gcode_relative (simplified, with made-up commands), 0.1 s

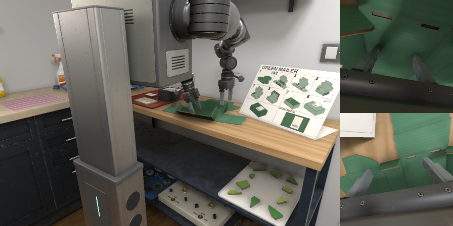R 648 -99 80, 0 0 -100, -100 0 0, 110. L 566 47 17, 1 -35 -94, 100 2 0, 73. Base. Camera -510 -540 429, 77 55 -33, 58 -82 -3

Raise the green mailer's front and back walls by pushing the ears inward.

T1 G91 G1 X1.5 Y-0.1 Z-9.4 A0.3 B0.5 C1.0 S109.6
T2 G91 G1 X0.0 Y0.0 Z0.0 A0.0 B0.0 C0.0 S73.2
